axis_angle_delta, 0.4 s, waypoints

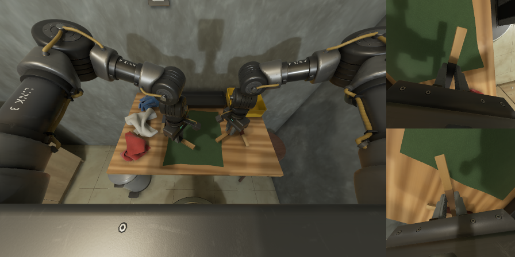R 479 -179 71, 0 0 -100, 81 59 0, 19. L 431 65 83, 0 0 -100, -83 55 0, 19. Base. Head 0 55. Camera 122 0 602, 57 0 -82, 0 -100 0

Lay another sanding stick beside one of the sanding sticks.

right position: -0.4 -0.3 0.1; rotation: 0.00 0.00 -1.00 13.8; gripper: 0.0
left position: 1.0 -3.5 -0.1; rotation: -0.02 0.00 1.00 16.2; gripper: 0.0
base: 0.0 0.0 0.0
